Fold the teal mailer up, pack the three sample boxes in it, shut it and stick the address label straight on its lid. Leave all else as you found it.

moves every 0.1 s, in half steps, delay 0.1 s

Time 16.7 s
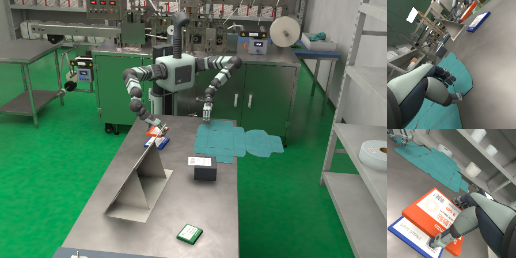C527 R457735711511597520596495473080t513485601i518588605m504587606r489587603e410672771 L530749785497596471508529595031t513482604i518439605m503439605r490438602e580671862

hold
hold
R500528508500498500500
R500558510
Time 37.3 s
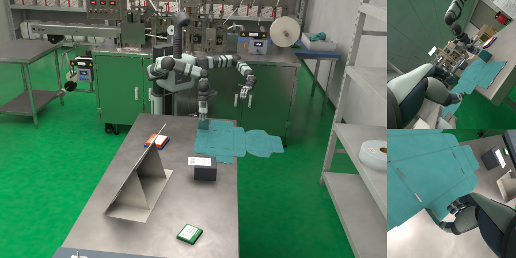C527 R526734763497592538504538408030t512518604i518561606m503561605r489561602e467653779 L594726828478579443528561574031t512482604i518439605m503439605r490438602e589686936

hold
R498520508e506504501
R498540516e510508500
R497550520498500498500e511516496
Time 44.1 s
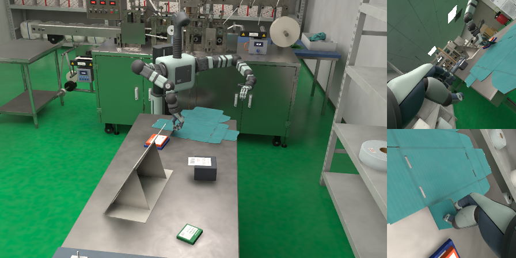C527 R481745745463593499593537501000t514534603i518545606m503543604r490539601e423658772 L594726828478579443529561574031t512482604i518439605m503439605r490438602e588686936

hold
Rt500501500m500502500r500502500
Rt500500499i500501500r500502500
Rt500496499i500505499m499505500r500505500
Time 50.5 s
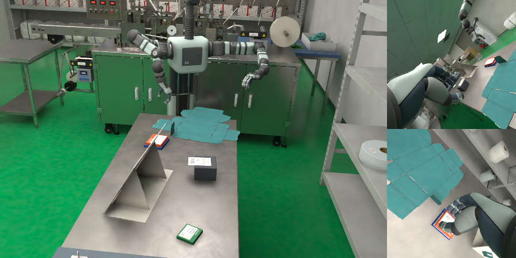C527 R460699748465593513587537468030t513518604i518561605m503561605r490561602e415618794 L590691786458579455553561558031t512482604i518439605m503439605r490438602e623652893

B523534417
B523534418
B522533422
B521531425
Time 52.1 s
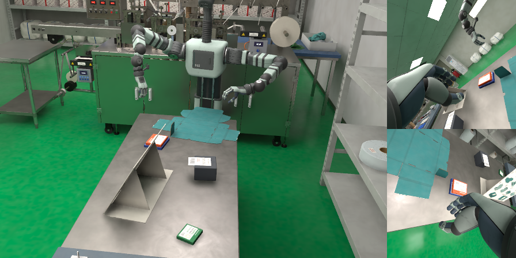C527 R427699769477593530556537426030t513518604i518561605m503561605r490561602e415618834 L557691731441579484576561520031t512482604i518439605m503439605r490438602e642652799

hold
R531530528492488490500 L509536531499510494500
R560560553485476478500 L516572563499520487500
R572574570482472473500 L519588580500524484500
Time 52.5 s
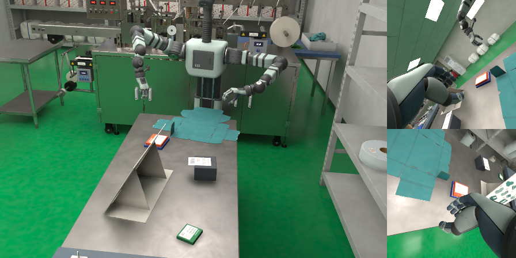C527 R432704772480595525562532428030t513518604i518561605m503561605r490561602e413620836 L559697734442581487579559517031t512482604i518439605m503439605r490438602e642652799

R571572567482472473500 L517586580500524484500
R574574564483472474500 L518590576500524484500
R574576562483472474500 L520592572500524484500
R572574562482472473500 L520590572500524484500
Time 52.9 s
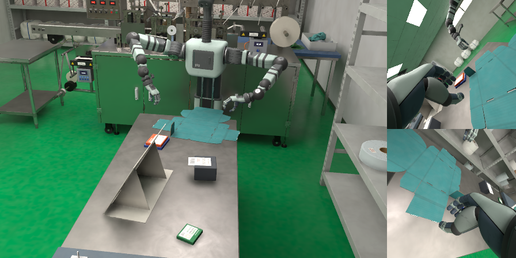C527 R447720785495599510579510440030t513518604i518561605m503561605r490561602e405633847 L562716751451587496587549502031t512482604i518439605m503439605r490438602e643654802

R572576564482472473500 L519590576498524483500
R572574564482472473500 L518588576498524483500
R572576564482472473500 L518590576500524482500
R572576564482472473500e500562475 L518590574500524482500
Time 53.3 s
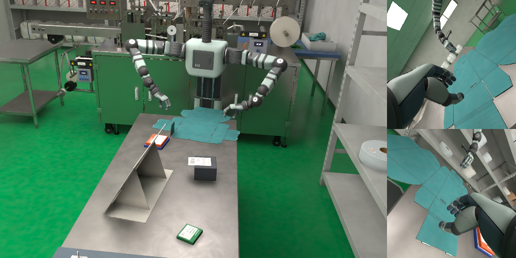C527 R463736798513599498590487458030t513518604i518561605m503561605r490561602e402645851 L567735768462592504591538485031t512482604i518439605m503439605r490438602e643656801

R565570558483474476500 L517584570500522484500
R541542538489484483500 L510552545500514490500
R517516516 L504520519
hold
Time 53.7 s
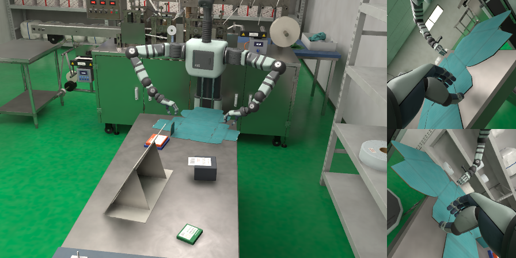C527 R474748807528596492592471474030t513518604i518561605m503561605r490561602e402656845 L570749779472596508592529473031t512482604i518439605m503439605r490438602e640658796

hold
hold
hold
R498498500 L500498500
R498498500 L500498500
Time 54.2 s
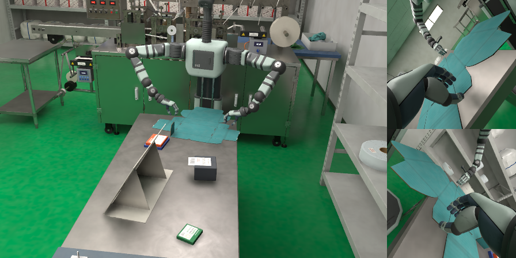C527 R475748807528596492592471473030t513518604i518561605m503561605r490561602e402656845 L570750779472596509592529473031t512482604i518439605m503439605r490438602e640658795

hold
hold
R504514501 L497512505498498500500
R506528499500498500500 L493524511
R509530498 L491526510500498500500
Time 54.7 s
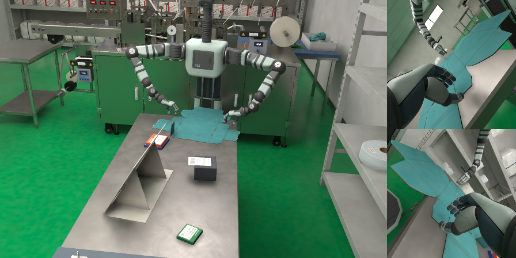C527 R475749807528596492592471473030t513518604i518561605m503561605r490561602e403657844 L569750779472596508592529474031t512482604i518439605m503439605r490438602e639659795

R509522498 L490520506
R513512499 L488510506e495510495
R515506499 L486506509
R517506498t499498501 L484506509
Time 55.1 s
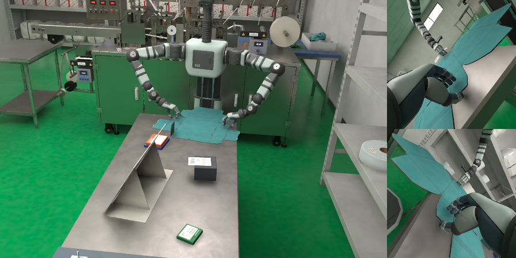C527 R477753806528596492592471474029t513519604i518561605m503561605r490561602e404659840 L567754781472596507592529474030t513481604i518439605m503439605r490438602e638660793

R517506496 L482506506t501502501
R519506496 L480506508
R519506496 L480506508
R515502497500498502500 L484502507500500500500
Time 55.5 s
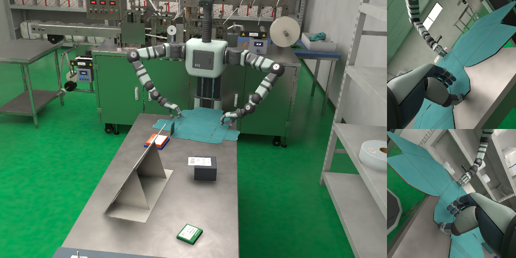C527 R480752805528596492592471474035t513513605i518561605m503561605r490561602e405660837 L564754782473596507593528474035t512486604i518439605m503439605r490438602e637661792

R511494498501498504500t500507500 L488494506499500496500t501493500
R515482497504500511500t500510500 L486482507498500489500t501490500
R521466497506500520500t500512499 L481468510494500480500t501488500
R531454497508498528500t500515499 L472456516492502472500t501485499
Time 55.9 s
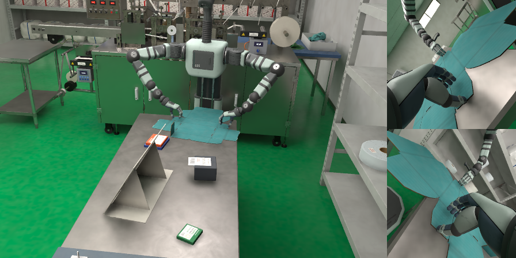C527 R482751804522597494594477474040t512508605i518561605m503561605r490561602e406658835 L562752782478597506594522475040t513492605i518439605m503439605r490438602e637660792

R541452493509498533500t500518498 L461452518491502467500t501481498
R550456489506500528500t501521498e546458422 L450456519492502473500t501478498
R548460488503500515500t502523497 L453460518495500487500t502475497
R509454498497500485500t503526496 L490454506503502515500t502472496
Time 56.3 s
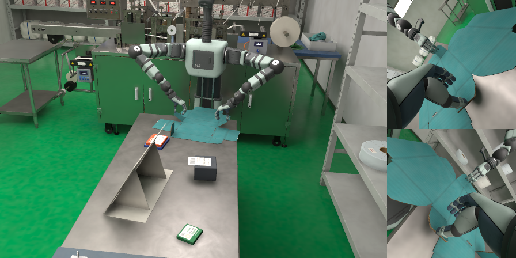C527 R488742803500600500596500473043t511505605i518561605m503561605r490561602e412648822 L556743784500600500596500474044t511496605i518439605m503439605r490438602e634655787

R460454513489498457500t503528495 L539454490513502542500t503470495
R424490526483500441500t502519495 L576488481519500560500t502480495
R413530531480500436500t500496501 L587528479518500564500t500505501
R431558523482500443500t499487503 L566556480516500557500t499513503
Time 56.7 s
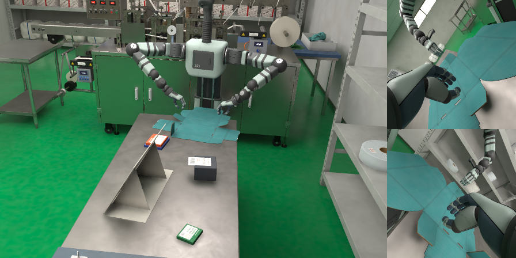C527 R483735804522597494594477474017t514532601i518561605m503561605r490561602e403649841 L561736782477597507594524474016t514468601i518439605m503439605r490438602e642655799

R461566508488500454500 L537566484512500546500t499514503
R488564499493500476500t499492502 L512564492508502527500
R502556502498500491500 L500558500
R516532502 L484532509
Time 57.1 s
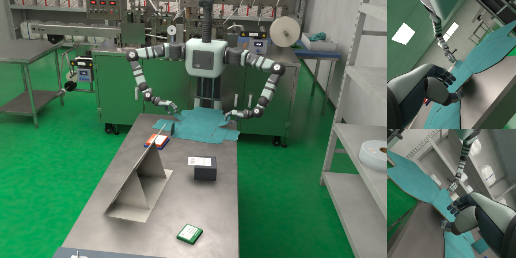C527 R474748806552584486581446478029t513519604i518561605m503561605r490561602e403663846 L569749780448584515581554478029t513481604i518439605m503439605r490438602e638663794

R529512498 L474510515
R534502493 L466500513e496512499
R533502491t500498500 L467502509t500502501e495510497
R522502495t500497500 L480502506
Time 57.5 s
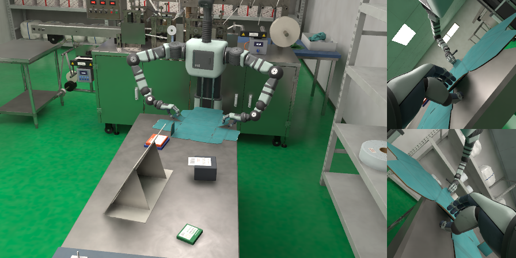C527 R479752806553584485581445478029t512519604i518561605m503561605r490561602e405667841 L565753782447584515581555477029t513481604i518439605m503439605r490438602e636666791

Lt500503501
R502502500t500496501 Lt499504501
Rt500496501 L500500502
R500498500t500495501 L500498502t499505500
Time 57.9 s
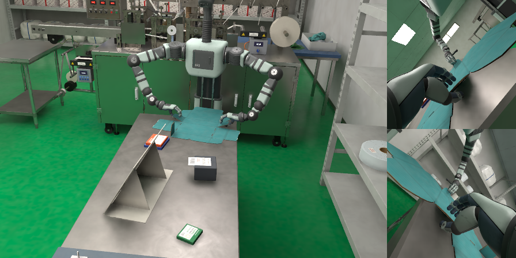C527 R482752805553584485581445478029t513520604i518561605m503561605r490561602e406668839 L562753782447584515581555477028t513480604i518439605m503439605r490438602e635667791

R504484499e496494509 L497484503500498500500t499505500
R511468496 L492468506t499505500
R522454495500498500500t500499500 L481454510t500501500
R532448493t500502500 L470450514t500498500
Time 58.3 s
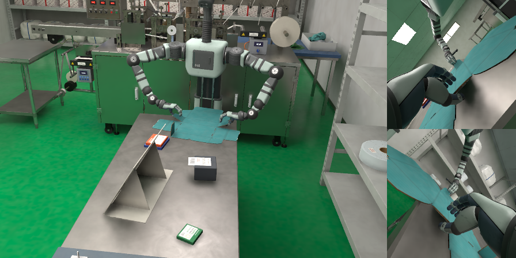C527 R483749804552584485581446478033t513515605i518561605m503561605r490561602e405666841 L561750783447584514581555478033t512485605i518439605m503439605r490438602e636665792

R548454488 L453454516
R563464486 L438464519t501497500
R572482482t500503499 L427482522500500500500t501497500
R572502480 L427502522t501496500
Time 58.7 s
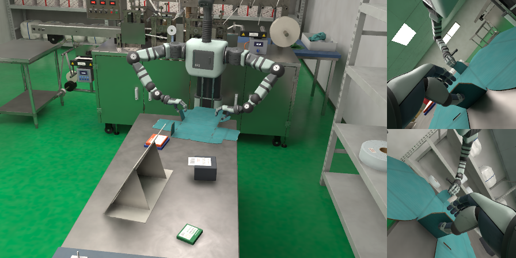C527 R493740802553584486581446478033t512515605i518561605m503561605r490561602e405663837 L552741785447584514581555478033t512485605i518439605m503439605r490438602e637662793

R567524485t500504499 L433522522
R556538486 L443536518
R539540490 L460540513
R524536495 L475536509
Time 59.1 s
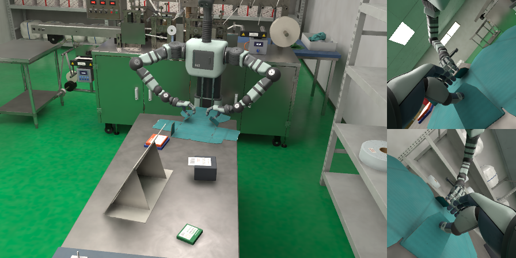C527 R507743798553584486581445478030t512518604i518561605m503561605r490561602e412670826 L538745789447584514581554478030t513482605i518439605m503439605r490438602e629668784

R510522500 L488522506
Re503514503 Lt499500499
hold
Rt500499501
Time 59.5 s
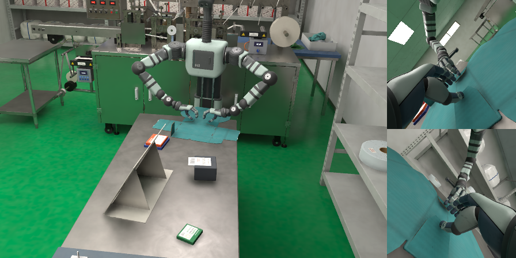C527 R510749797553584486581445478029t513520604i518561605m503561605r490561602e416675823 L534750790447584514581554478029t513481604i518439605m503439605r490438602e625672782

Lt499501500
Rt500498501
L502500500t500502500
Rt500498500
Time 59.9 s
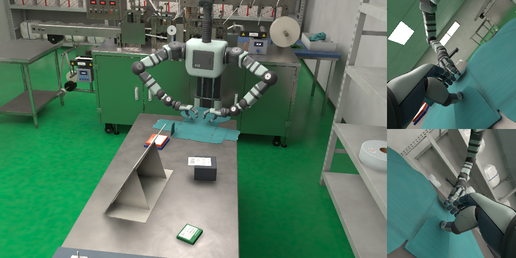C527 R510749797553584486581445478029t512519605i518561605m503561605r490561602e415675824 L534750790447584514581554478029t512481604i518439605m503439605r490438602e625672782

Rt500498500 Lt500502501
Lt500502501
Rt501498500 Lt500502501
Rt501498500 L500500502
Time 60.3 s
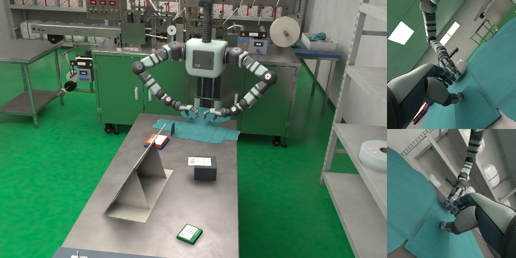C527 R510749797553584486581445478030t512518605i518561605m503561605r490561602e415675824 L534750790447584514581554478030t512482604i518439605m503439605r490438602e625672782

hold
R491480504501500506500t500498500 L510482500499500496500t500506500i500496500m500497500r500496500
R472444508503500515500 L528446494495500485500t500510500i500493500m500493500r500493500e540452523
R454416512503500515500 L545420490495500485500t500514499i500490500m500490500r500490500
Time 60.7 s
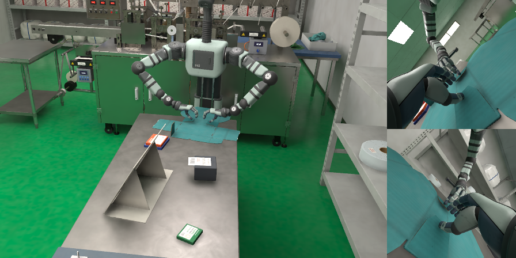C527 R509747797552585486582447478031t513517605i518561605m503561605r490561602e415674824 L535749790448585514582553478033t512484605i518438605m503438605r490438602e626671782

R442412520502500509500t499500500 L560414489498500491500t500512499i500489500m500489500r500489500
R444416504503498507500t500501500 L551422473497500493500t500509500i500489500m500489500r500489500
R454424469504498511500 L526438449497500487500t500508500i500489500m500489500r500489500
R462442432506498520500t500501500 L489470430496500481500t500508500i500491500m500491500r500491500
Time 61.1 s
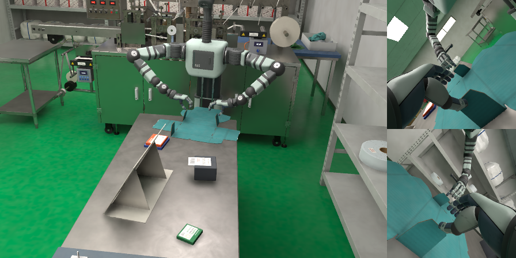C527 R498730799544589488586454477032t513517605i518561605m503561605r490561602e406656834 L546732786455589511586546477060t512498604i518425605m503425605r490424602e638658793

R463462401507498524500 L457506420495500478500t500505500m500494500
R464486387506496526500e537456435 L433534425493500476500e416502409
R465506385506496528500e546470424 L422550439492500473500
R465520392506498528500 L420558453492500473500
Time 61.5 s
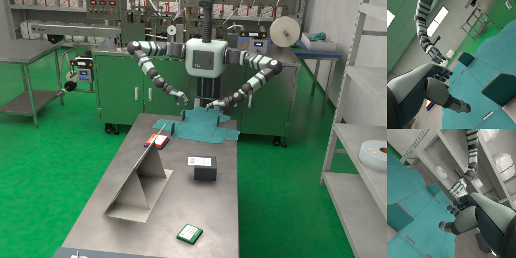C527 R490722780529595492593470478031t513517605i518561605m503561605r490561602e410643827 L539732770470595508592532476077t512505604i518416605m503416605r489416602e629655781

R467528394506498528500 L421562461491500475500
R467530392506498528500 L420568465491500475500
R468528390506498528500 L420570465491500475500
R475516412503498521500 L436556475494500480500
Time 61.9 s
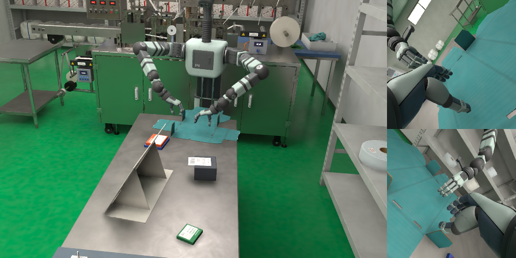C527 R482727757510599498597490478031t513517605i518561605m503561605r490561602e423640810 L523745760488599504596513474077t512505604i518416605m503416605r489416602e605658766

R487506456502498511500 L467528490
hold
hold
hold
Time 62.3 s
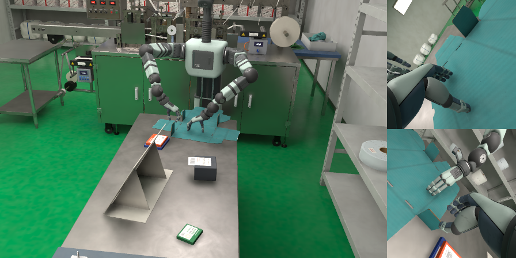C527 R479730745500600500598500480031t513517605i518561605m503561605r490561602e432641802 L515753756497600502597503474077t512505604i518416605m503416605r489416602e592661763

hold
hold
R500502500
hold
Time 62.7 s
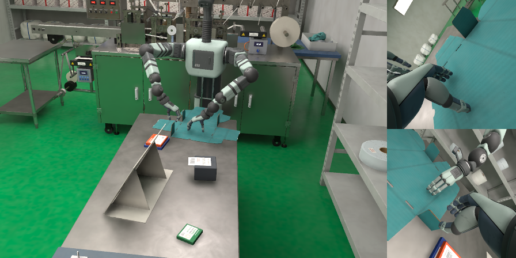C527 R479730745500600500598500480031t513517605i518561605m503561605r490561602e432641803 L515753756497600501597504474077t512505604i518416605m503416605r489416602e592661763

hold
hold
hold
L500502500
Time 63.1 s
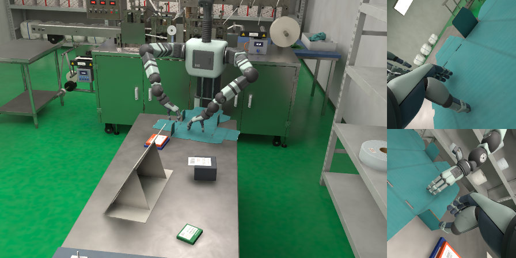C527 R479730745500600500598500480031t513517605i518561605m503561605r490561602e432641802 L515753756497600501597504474077t512505604i518416605m503416605r489416602e592661763

L502520500
L502538500
L502536500
L510534500
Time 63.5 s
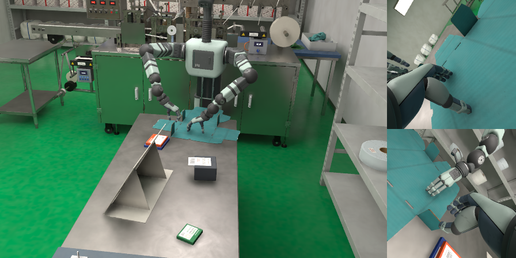C527 R479730745500600500598500480031t513517605i518561605m503561605r490561602e432641802 L514755756496600501596504474080t513509603i518416605m503416605r489416602e590663763

L513530499t499494502
Lt499492502
Lt499491502
L514528501t498491502m499500501
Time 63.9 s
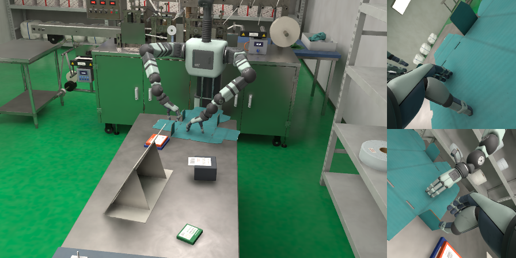C527 R479730746500600500598500480031t513517605i518561605m503561605r490561602e433641802 L514756756497600500597503474081t514510603i518416605m504416604r489416602e589663762

Lt498490502
Lt497489502
hold
Lt497488502m499502501
R500504498t500502500i500499500m500499500r500498500
R500524500t500505500i500495500m500495500r500494500 Lt497487503
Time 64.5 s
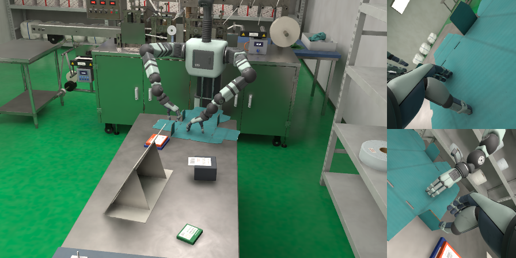C527 R479730745500600500598500480031t513518605i518561605m503561605r490561602e433641802 L514755756498600500597502474081t514509604i518416605m504414605r489416602e589663762

R502546500t500505500 L510528500m499503502
R502558500t500505500i500495500m500495500r500494500 Lt497486503
R500554498t500504500i500495500m500495500r500494500 Lm499504502
R500534500t500504500i500495500m500495500r500494500 Lt498487502i500505501m499504500
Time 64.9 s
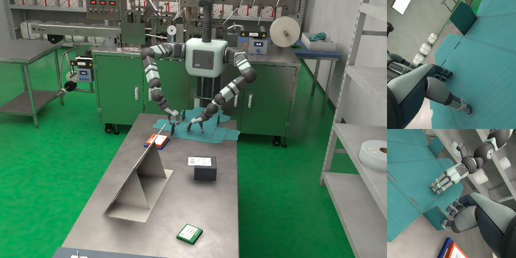C527 R479739746500600500598500480020t513523605i518555605m503556605r490554603e434647801 L515755756497600500597503474080t514508604i518416605m504414605r489416602e590663762

Rt500504500i500495500m500495500r500494500 Lt499476503i500513502m500508500
Rt500504500i500495500m500495500r500494500 L510526502t500461501i499521502m500513500
R500500498t500505500i500495500m500495500r500494499 L510526502t500459501i499518501
Rt500505500i500495500m500495500r500494499 Lt500466501i499513501m500508500
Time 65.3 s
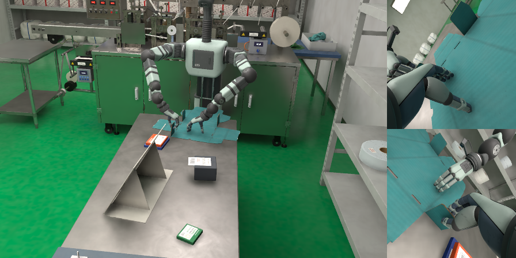C527 R479742746500600500598500480009t513528605i518549605m503549605r490547603e435650800 L515755755498600500597502474069t514504605i517424607m504422605r489416602e590663762

Rt500505500i500495500m500495500 Lt500477501i500504500m500499500
Rt499505500i500495500m500495500 Lt499487500i500497499m500495500
Rt500504498i500498499m500499499r500499500 L503528505t499492500i500494499m500494500
Rt501511495i499494497m500499498 L505526505t499495500i500492499m500495500
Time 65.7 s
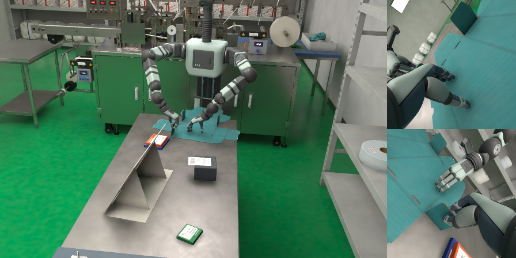C527 R479742746500600500598500480000t513531605i518545606m503544606r490543602e435650800 L515755755499600500597501474062t514501606i517429607m504423605r489416602e590662762

Rt502518492i499490495m500497497r500497499 Lt499497500i500491499
Rt502520492i499492495 Lt499498500m500497500
Rt502521492i499491495m501495499 Lt499498501i500496500
Rt502520492i500490495r501497499 Lt499498501
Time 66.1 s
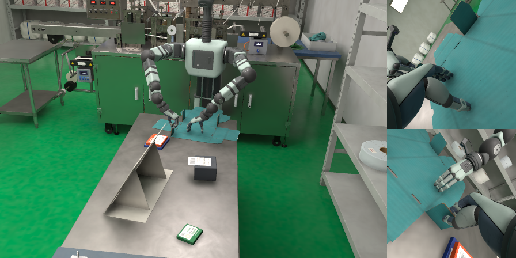C527 R478742746500600500598500480000t513533604i517544606m503544604r489542602e435650800 L514755755499600500597501474072t514504605i517420606m504419605r489416602e589662762

Ri500489495m501495498r501496498 L512526503t499498500
L512528503
Lt499494501i500502500
R504498499
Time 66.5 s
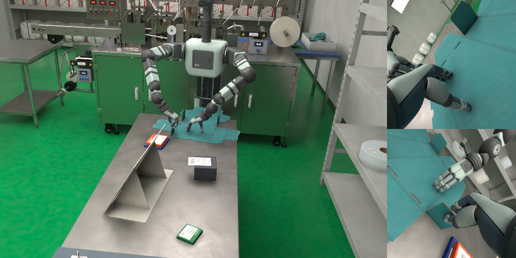C527 R478742746500600500598500480000t513533604i517544605m504543605r489543602e435650800 L514755755498600500597501474075t514506604i517418606m504418605r489416602e589662762

R506498499 Lt499495501i501500500
Lt499497501
R504498499 Li500498499
Lt499498500m500499500
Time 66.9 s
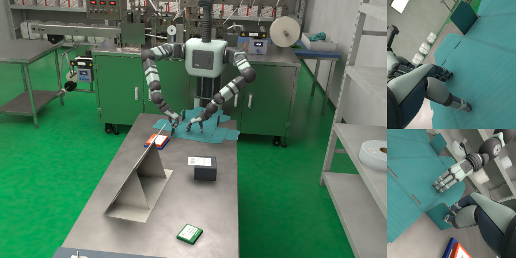C527 R479742746500600500598500480000t513533604i517544605m504543605r489543602e435649800 L514755755498600500597501474074t514505605i518419606m504417605r489416602e589662762

Lt499496500i500500499
Li500501500m500499500
R505494507 Lt499497500i500500501
R510486529e478488515 Li500499500
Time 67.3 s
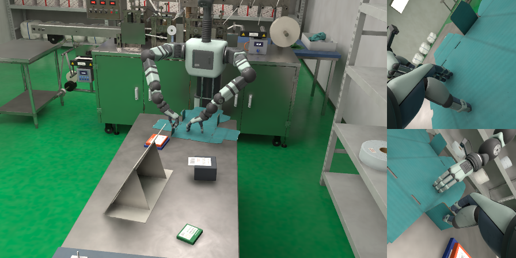C527 R479742746500600500598500480000t513533604i517544605m504543605r489543602e435649800 L514755755499600500597501474075t514505604i518418605m504417605r489416602e589662762

R514484548 Lt499498501
R517490559
R521500562 Li500499500
R521510560 Lt497497501
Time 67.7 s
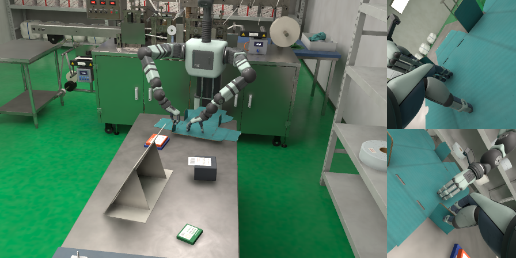C527 R481740755500600499598500480000t512533604i516544605m504543604r490541601e430646804 L514755756498600500597502474078t516508604i518418605m505417605r489416602e589662762

R520524558m500495498r500499500
R516542557504500501500
R510548545 Lt496492502i500502501m499501501
R503538523 L511528496t497485502i500506501m499503501
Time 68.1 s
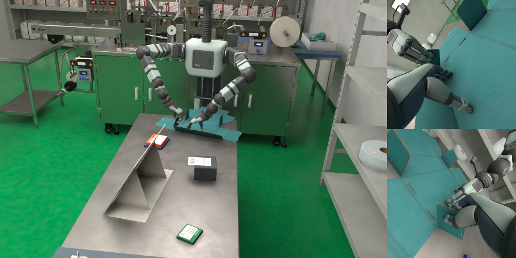C527 R485743766500600499598499479000t513534604i516544605m504543604r490541602e426646806 L514755756498600500597502474079t516508604i518417606m505416605r489416602e589663762

R497524505 Lt497476502i500511501m499506500
Lt498466501i500515501m499509500
Rt500517493i500488495r500498499 Lt498471502i500510501m499507501
R494516499 Lt497481502i500504501m500500501
